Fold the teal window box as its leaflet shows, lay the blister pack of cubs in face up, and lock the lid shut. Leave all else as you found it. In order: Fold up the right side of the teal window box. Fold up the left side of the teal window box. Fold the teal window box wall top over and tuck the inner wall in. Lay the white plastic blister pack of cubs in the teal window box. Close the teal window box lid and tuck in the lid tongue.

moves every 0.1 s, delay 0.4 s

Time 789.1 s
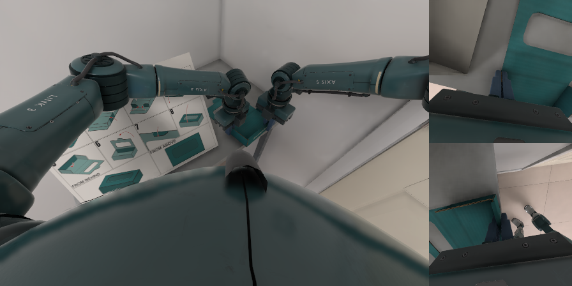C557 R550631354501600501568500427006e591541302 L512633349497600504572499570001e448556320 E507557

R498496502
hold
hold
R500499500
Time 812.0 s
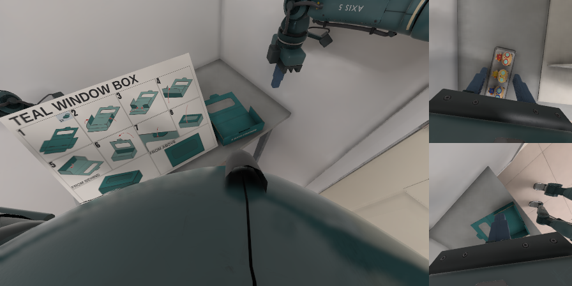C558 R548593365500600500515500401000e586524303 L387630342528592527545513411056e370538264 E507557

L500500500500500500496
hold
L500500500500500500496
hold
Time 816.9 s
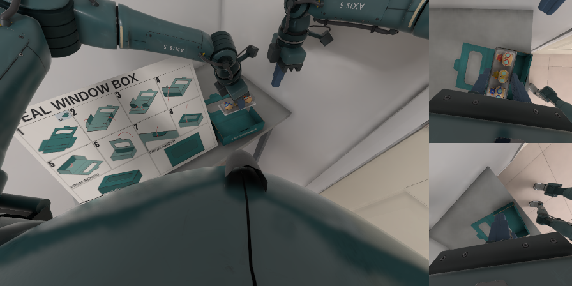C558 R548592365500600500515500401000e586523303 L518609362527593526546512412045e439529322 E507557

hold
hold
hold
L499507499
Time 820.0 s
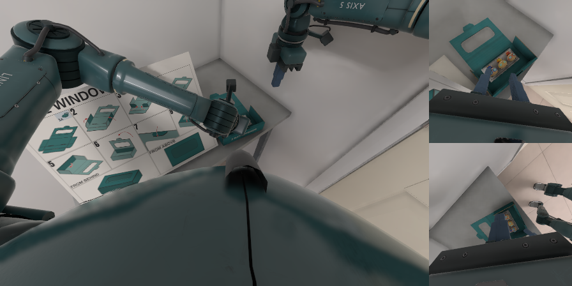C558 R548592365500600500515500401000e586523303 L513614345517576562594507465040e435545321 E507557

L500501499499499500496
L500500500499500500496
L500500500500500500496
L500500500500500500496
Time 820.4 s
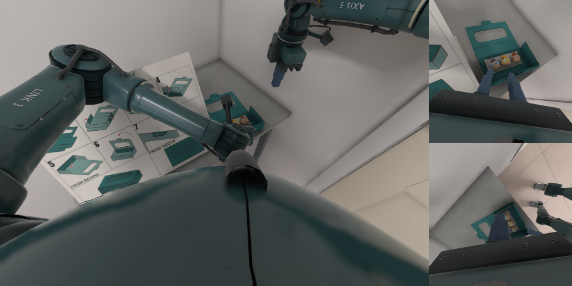C558 R548592365500600500515500401000e586523303 L513616340507569572600500491032e441552320 E507557

L500500500500500500496
L500500500500500500496
L500500500500500500496
L500500500500501500496
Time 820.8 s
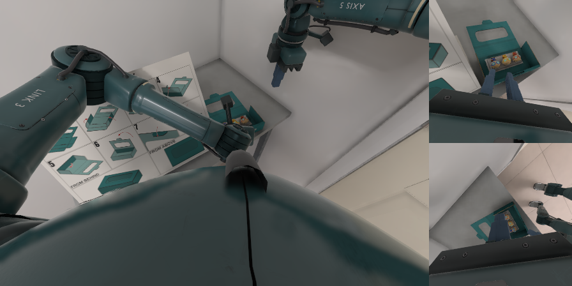C558 R548592365500600500515500401000e586523303 L513616340506569572600500492024e442552320 E507557

L500500500500501500496
L500500500500500500496
hold
L500500500500500500497
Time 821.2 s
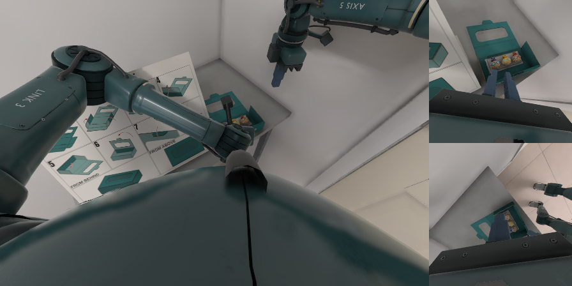C558 R548592365500600500515500401000e586523303 L513616340506569572600500492016e442552320 E507557

hold
L500500500500500500497
hold
L502500500 B500500502
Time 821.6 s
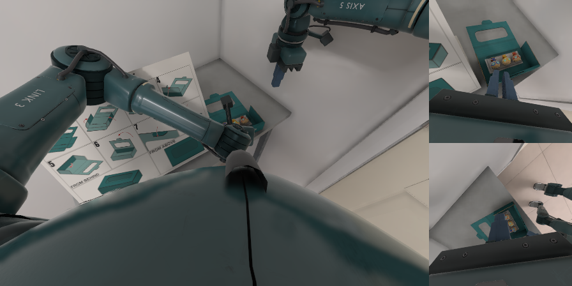C558 R548592365500600500515500401000e586523303 L513616340506569572600500492009e442552320 E507557

L504500499500501500500 B500500505
L506501499500502500500 B500500508
L508501499500502500500 B500500510
L510500498500502500500 B500500513
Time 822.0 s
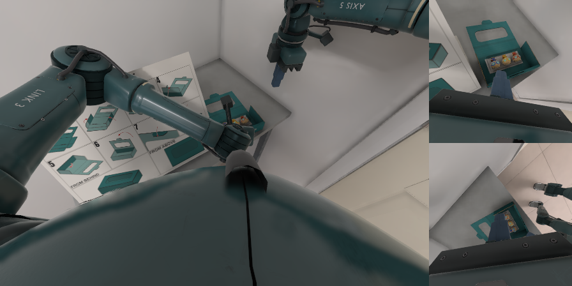C558 R548592365500600500515500401000e586523303 L513616340506569572600500491000e442552320 E507557

L513499497500503500500 B501500515
L514500497500504500500 B501500517
L515500497500504500500 B501501518
L516500496500504500500 B501501520
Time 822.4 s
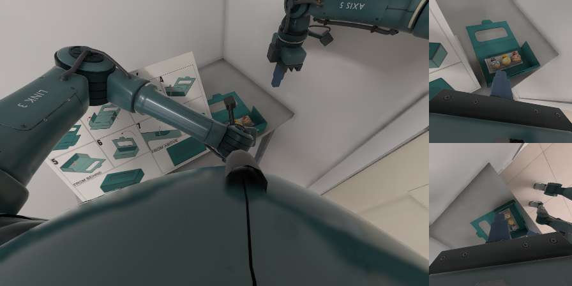C558 R548592365500600500515500401000e586523303 L515616340508569572599500489000e443553320 E507557

L517500495500504500500 B501500522
L518500494500505500500 B501500523
L519499494500505500500 B501500523
L519499494500505500500 B501501524
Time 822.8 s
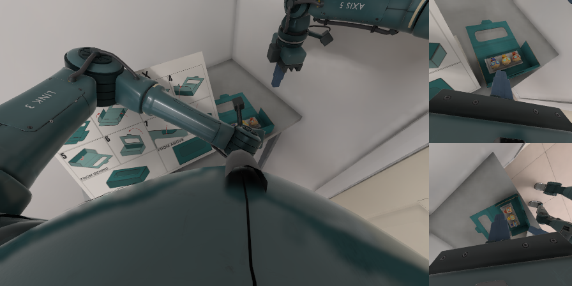C558 R548592365500600500515500401000e586523303 L521616339511569571599500484000e447553320 E507557

L518500494500505500500e513498499 B501501524
L518500493500505500500e512497499 B501500523
L517500493500504500500e512499498 B501500522
L517500493500504500500 B500500522
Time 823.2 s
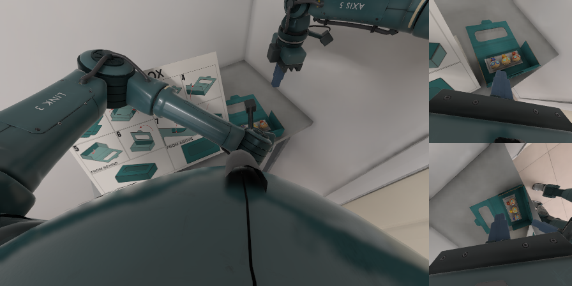C558 R548592365500600500515500401000e586523303 L529616336516569570598500478000e452554319 E507557

L516500493500504499500 B500501521
L514500494500504499500 B501500519
L513500494500504500500 B501500517
L511500495500503500500 B501500516
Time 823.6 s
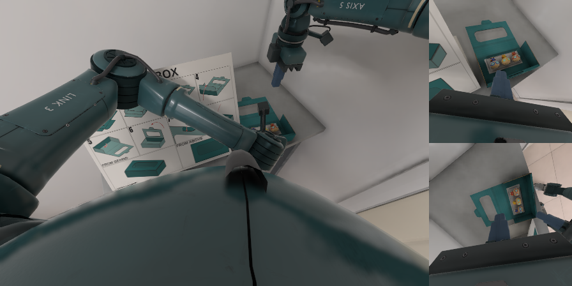C558 R548592365500600500515500401000e586523303 L536616334520569569596500471000e458554319 E507557

L509500495500503500500 B501500514
L507500496 B500500511
L506500497500502500500 B500500508
L504500498 B500501505
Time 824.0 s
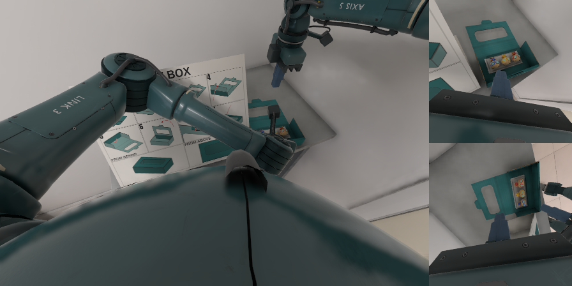C558 R548593365500600500515500401000e586523303 L543616331525569568594500466000e462554317 E507557

L502500499
L501500500
hold
hold
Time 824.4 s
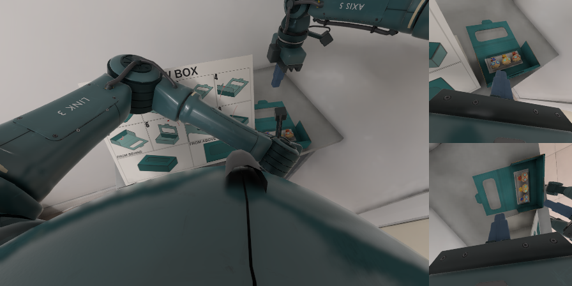C558 R548593365500600500515500401000e586523303 L546616329527569567593500463000e464555317 E507557

hold
hold
R500501500
R500504500e500504500 L500499500e499502501
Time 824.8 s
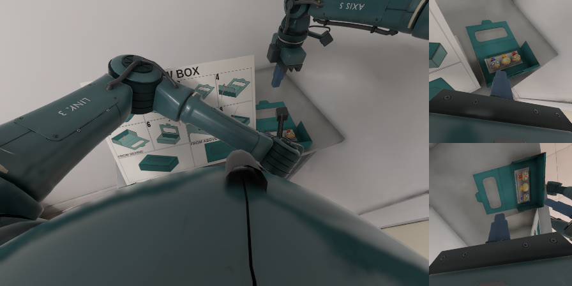C558 R548593365500600500515500401000e586523303 L547616329527569567593500462000e465555317 E507557

R500509500e500509500 Le499504502
R500513500e500513500 Le499505502
R500515500e500516500 Le499506503
R500518500e500518500 Le498508503
R500519500e500519500 Le498509503
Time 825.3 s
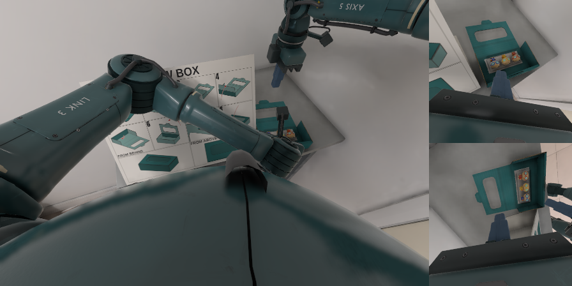C557 R548593365500600500515500401000e586522303 L547615329527569567593500462000e465554317 E507557

R500519500e500519500 Le498509503
R500518500e500519500 Le498509502
R500516500e500517500 L500500500e499508502
R500513500e500513500 Le499506501
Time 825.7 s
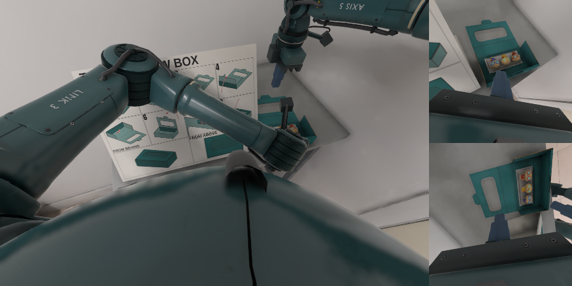C558 R548593365500600500515500401000e586522303 L547608329527569567593500462000e464550318 E507557

R500510500e500510500 L500501500e499505501
R500506500
hold
hold
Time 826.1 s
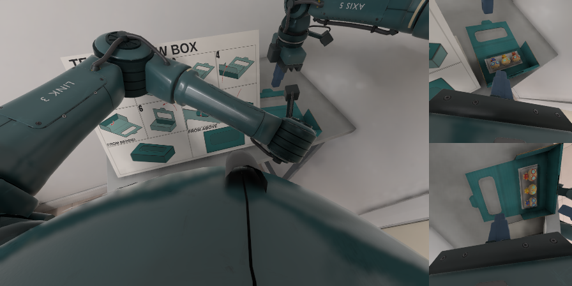C558 R549592365500600500515500401000e586522303 L547600329527569567593500462000e463545319 E507557

hold
R505507504 L500503499
R511514508 L500504498500499501500
R515520510 L500506498
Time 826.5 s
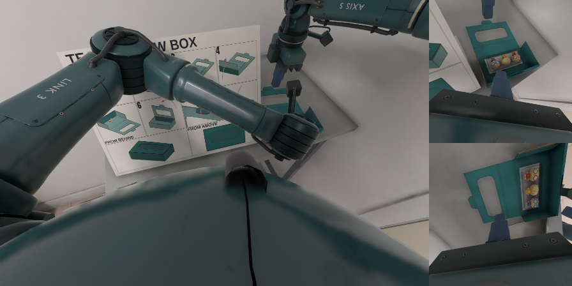C558 R548593365500600500515500401000e586523303 L547598329527569567593500462000e463545319 E507557

R515522510 L500507499500499500500
R512521509498500500500 L500507500
R509520506496500500500 L500508501
R504519503495500500500 L500509501
R501518501494500499500 L500509500
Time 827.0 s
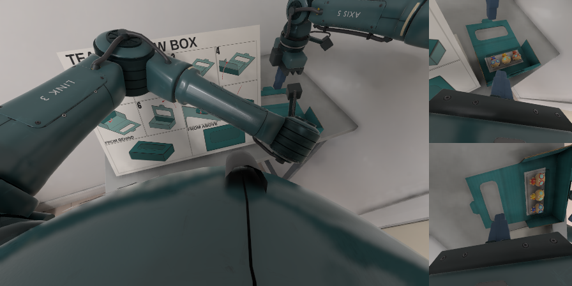C558 R552598368500600500515500401000e586527303 L547600329526570567593501463000e464546319 E507557

R499517500494500499500 L500508499
R500516500495500499500 L500509499
R501514500 L500509498
R501511499 L500509497
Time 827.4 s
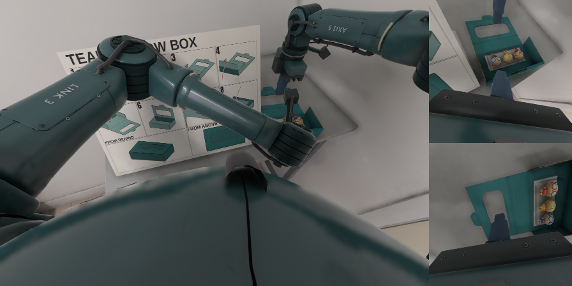C558 R556606370500600495515495401000e581534305 L547603329526569567593500464000e464548318 E507557

R501506497
R502503494
R502502493
R502501494
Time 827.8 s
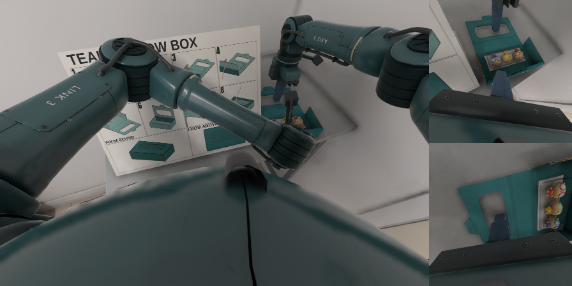C557 R556613371502599488515488402000e574540307 L547603329527568568593500464000e465548318 E507557

R501498496
R501494497
R501490496502499500500
R501487495505500501500
